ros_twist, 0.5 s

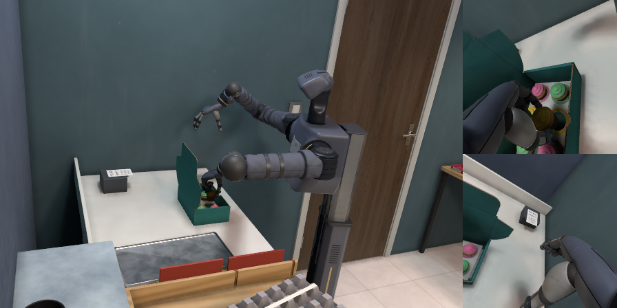R 466 -309 316, 0 0 -100, 100 0 0, 96, tips 15 -12 123, 21 106 124, 4 106 125, -13 107 122, -28 104 102. L 440 -88 89, 0 0 -100, -82 57 0, 25, tips 15 -19 124, 15 -74 125, 7 -44 69, -10 -41 61, -21 -40 55. Base. Camera 567 1614 932, -11 -93 -36, -99 8 10

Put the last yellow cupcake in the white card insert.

right_twist: {linear: {x: 0.000, y: 0.000, z: 0.000}, angular: {x: 0.00, y: 0.00, z: 0.00}}
right_gripper: {position: 0.096}
right_thumb: {thumb_x: 0.000, thumb_y: 0.000, thumb_z: 0.000}
right_index: {index_x: 0.000, index_y: 0.000, index_z: 0.000}
right_middle: {middle_x: 0.000, middle_y: 0.000, middle_z: 0.000}
right_ring: {ring_x: 0.000, ring_y: 0.000, ring_z: 0.000}
right_little: {little_x: 0.000, little_y: 0.000, little_z: 0.000}
left_twist: {linear: {x: 0.001, y: -0.014, z: -0.018}, angular: {x: 0.01, y: 0.01, z: 0.00}}
left_gripper: {position: 0.010}
left_thumb: {thumb_x: 0.000, thumb_y: 0.000, thumb_z: 0.000}
left_index: {index_x: 0.000, index_y: 0.000, index_z: 0.000}
left_middle: {middle_x: 0.000, middle_y: 0.000, middle_z: 0.000}
left_ring: {ring_x: 0.000, ring_y: 0.000, ring_z: 0.000}
left_little: {little_x: 0.000, little_y: 0.000, little_z: 0.000}
cmd_vel: {linear: {x: 0.000, y: 0.000}, angular: {z: 0.000}}
